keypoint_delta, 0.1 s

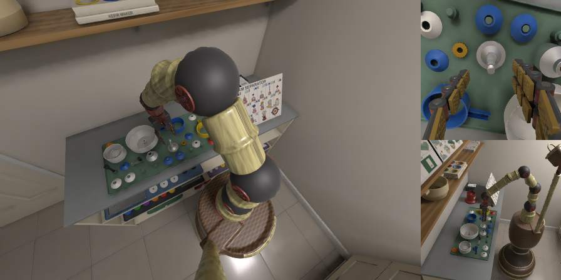R -241 677 445, 0 100 0, -75 0 -66, 64. Base. Camera 820, 0 85 53, 100 0 0

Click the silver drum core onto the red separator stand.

R500518499499500500499500500
